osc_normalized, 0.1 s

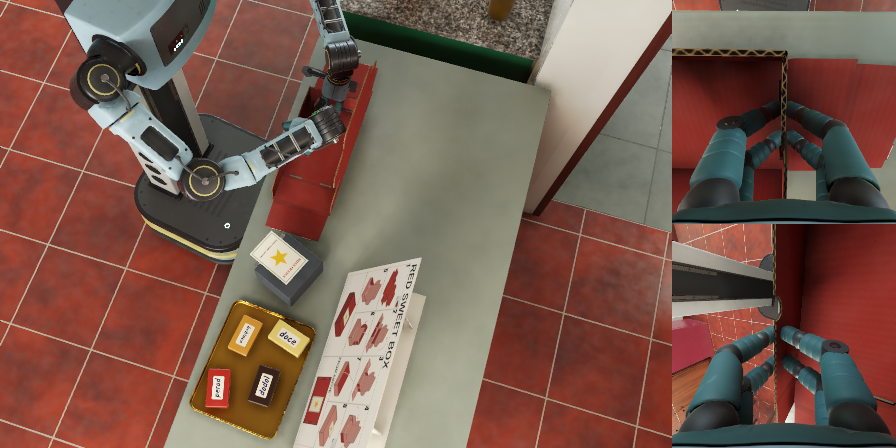R 362 -15 58, -48 4 -87, 87 17 -47, 0, tips 18 -10 130, 19 3 129, -19 4 129, -19 -8 131. L 398 149 19, -9 -1 -100, -16 99 0, 0, tips 18 6 131, 19 -8 131, -19 -5 130, -19 9 130. Base. Camera 835 -701 1685, -16 31 -94, 89 45 0

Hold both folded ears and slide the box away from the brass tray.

[-0.009, 0.043, 0.008, 0.000, 0.000, 0.000, 0.99, 0.000, 0.009, -0.009, 0.000, -0.016, -0.010, 0.000, -0.018, -0.006, 0.000, 0.014, -0.020, -0.011, 0.043, 0.009, 0.000, 0.000, 0.000, 1.00, -0.001, -0.015, -0.008, 0.000, 0.022, -0.018, 0.000, 0.021, -0.010, 0.000, -0.025, -0.013, 0.000, 0.000, 0.000]
